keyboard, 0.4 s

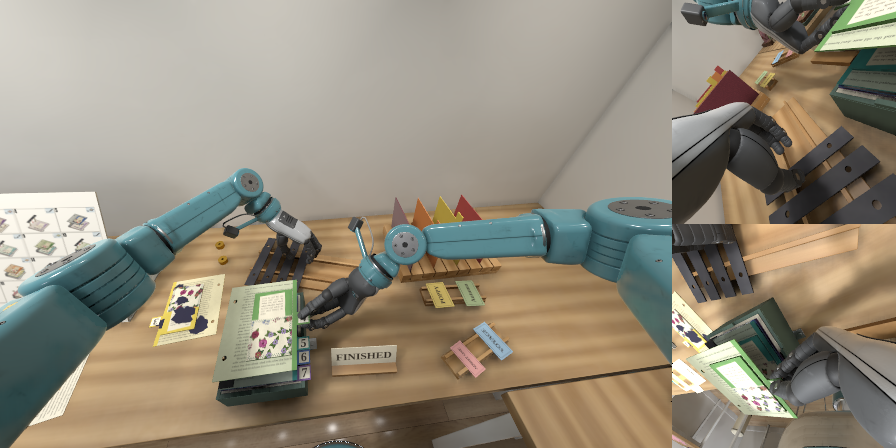R -55 423 199, -90 5 -44, 6 100 -1, 0, tips 15 40 124, 21 51 126, 4 52 125. L -94 488 387, 3 100 -1, -98 3 17, 34, tips 15 -22 124, 22 -72 125, 4 -71 125. Base. Head -7 44. Camera 550, 0 69 72, 100 0 0

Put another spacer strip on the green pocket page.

R> a3
